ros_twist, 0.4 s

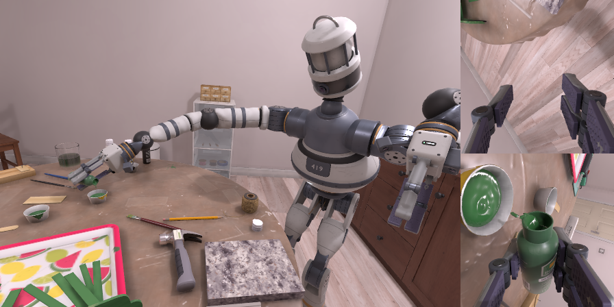R 738 -463 62, 91 -2 -42, 42 19 89, 30. L 436 293 203, 64 1 -77, -76 6 -64, 55. Camera 903 301 413, -70 -63 -33, -69 72 7

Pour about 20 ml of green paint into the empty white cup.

right_twist: {linear: {x: -0.010, y: -0.006, z: 0.011}, angular: {x: 0.56, y: -0.01, z: -0.28}}
right_gripper: {position: 0.000}
left_twist: {linear: {x: 0.000, y: 0.000, z: 0.000}, angular: {x: 0.00, y: 0.00, z: 0.00}}
left_gripper: {position: 0.055}
